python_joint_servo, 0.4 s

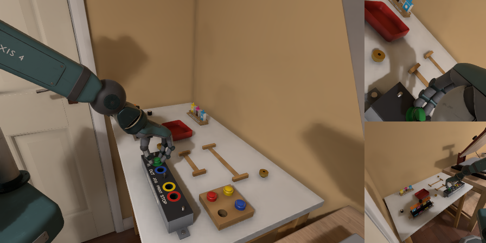R joints -63 3 125 16 0, 260 424 916, -1 0 -100, 46 89 -1, 17, tips 14 28 124, 24 60 125, 6 60 125. Torso joints 492. Base. Camera 570 48 1263, -47 77 -43, 85 52 0
arm.servo_j([-1.098, 0.044, 2.184, 0.273, 0.006])
arm.gripper.move(0.017)
arm.move_thumb(0.014, 0.028, 0.124)
arm.move_index(0.024, 0.060, 0.125)
arm.move_middle(0.006, 0.060, 0.125)
torso.move(0.492)
base.move(0.000, 0.000, 0.000)

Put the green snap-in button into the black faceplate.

arm.servo_j([-1.099, 0.041, 2.193, 0.256, 0.005])
arm.gripper.move(0.028)
arm.move_thumb(0.015, 0.021, 0.125)
arm.move_index(0.024, 0.068, 0.126)
arm.move_middle(0.006, 0.067, 0.125)
